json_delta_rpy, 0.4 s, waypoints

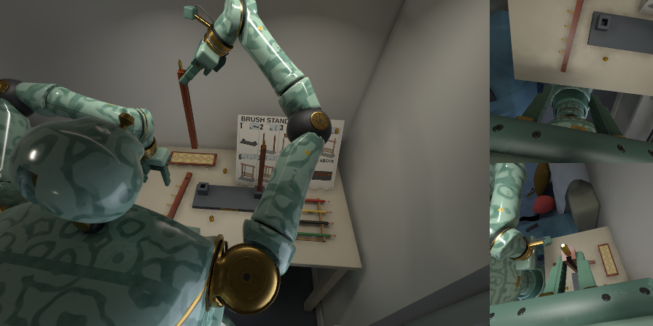R 519 -4 538, -7 68 -73, 100 10 0, 17. L 351 73 293, 0 0 -100, 0 -100 0, 60. Base. Camera -71 -253 893, 66 10 -74, 16 -99 2

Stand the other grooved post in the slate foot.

{"right": {"position": {"x": 1.2, "y": -0.5, "z": -100.9}, "rotation": {"roll": 0.1, "pitch": 0.5, "yaw": 0.0}, "grip": 0.00}, "left": {"position": {"x": 0.5, "y": 0.4, "z": -99.7}, "rotation": {"roll": 0.1, "pitch": 0.4, "yaw": -0.1}}}
